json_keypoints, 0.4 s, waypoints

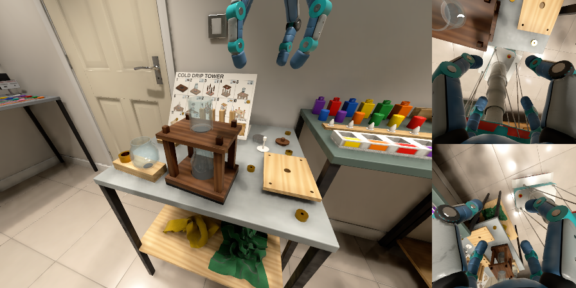R 313 -321 419, 1 1 -100, -57 82 0, 78, tips 0 -46 123, 45 0 123, 0 46 123, -46 0 123. L 392 103 321, 0 -1 -100, 92 -38 0, 77, tips 0 45 123, 45 0 123, 0 -46 123, -46 0 123. Base. Head 30 30. Camera 156 45 318, 75 43 -50, 50 -87 0
{"right": {"points": [311.6, -321.8, 539.0, 340.6, -361.1, 419.0, 284.5, -281.0, 419.0], "thumb": [0.0, -45.6, 123.0], "index": [44.8, 0.0, 122.6], "middle": [0.0, 45.5, 123.1], "ring": [-45.7, 0.0, 122.8]}, "left": {"points": [391.9, 104.2, 441.4, 436.8, 84.9, 321.4, 346.7, 122.0, 321.4], "thumb": [0.0, 45.4, 122.7], "index": [45.0, 0.0, 122.7], "middle": [0.0, -45.5, 122.8], "ring": [-46.1, 0.0, 123.3]}, "base": [0.0, 0.0, 0.000], "head": [0.522, 0.524]}

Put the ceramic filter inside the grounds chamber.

{"right": {"points": [311.3, -321.1, 539.4, 340.5, -360.7, 419.4, 284.1, -280.2, 419.4], "thumb": [0.0, -46.1, 122.9], "index": [45.0, 0.0, 122.5], "middle": [0.0, 45.9, 123.1], "ring": [-46.0, 0.0, 122.8]}, "left": {"points": [390.7, 105.4, 442.1, 435.8, 86.0, 322.2, 345.4, 123.2, 322.0], "thumb": [0.0, 45.3, 122.7], "index": [45.3, 0.0, 122.5], "middle": [0.0, -46.1, 122.7], "ring": [-46.0, 0.0, 123.4]}, "base": [-2.1, -5.3, 0.122]}
